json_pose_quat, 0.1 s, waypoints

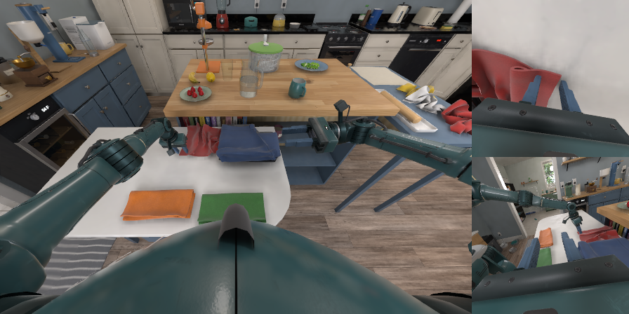R 470 -158 1081, 0 99 -10, 100 0 1, 44. L 661 277 816, 25 -9 -96, 0 100 -10, 37. Base. Head 0 49. Camera 106 -1 1401, 66 0 -75, 0 -100 0
{"right": {"position": [0.470, -0.158, 1.081], "rotation": [0.471, -0.521, -0.528, -0.477], "gripper": 0.044}, "left": {"position": [0.661, 0.277, 0.816], "rotation": [0.126, -0.006, 0.991, -0.048], "gripper": 0.037}, "base": [0.000, 0.000, 0.000], "head": [0.001, 0.852]}

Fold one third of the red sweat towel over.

{"right": {"rotation": [0.471, -0.522, -0.529, -0.476]}, "left": {"position": [0.662, 0.277, 0.814], "rotation": [0.126, -0.006, 0.991, -0.049]}, "base": [0.000, -0.001, 0.000], "head": [0.007, 0.841]}
